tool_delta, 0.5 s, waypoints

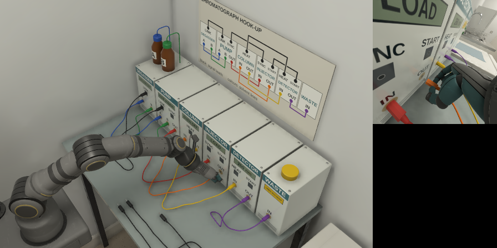R 85 1112 897, 29 90 32, 74 1 -68, 2, tips 15 28 90, 16 47 92, 6 38 53. Base. Camera 1163, -1 68 73, 100 1 0

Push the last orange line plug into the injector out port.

R501501501500500498498t501505498i501494497m500500499 B500500500
